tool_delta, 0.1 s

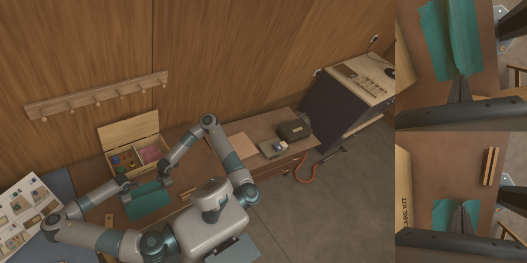R -2 1464 703, 2 100 -4, 48 -4 -88, 3. L -211 1463 588, 2 100 -4, 48 -5 -88, 2. Base. Camera 1537, 11 77 62, 99 -14 0

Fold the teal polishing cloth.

R500542452490500499500 L500544453488501499499 B500500500
